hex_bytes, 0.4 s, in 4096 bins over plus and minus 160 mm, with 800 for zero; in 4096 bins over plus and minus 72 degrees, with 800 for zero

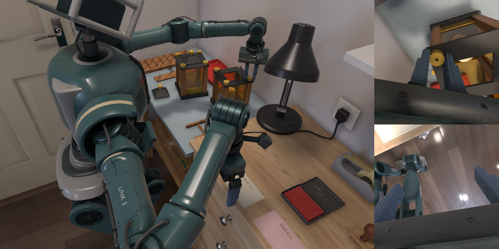R 83 564 425, 0 100 -1, 30 -1 -95, 110. L 258 634 1006, 0 100 0, -98 0 21, 21. Base. Camera 1597, 0 67 75, 100 0 0

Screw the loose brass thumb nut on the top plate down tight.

8008008008008008000008098017F48037FF93EE39800800800
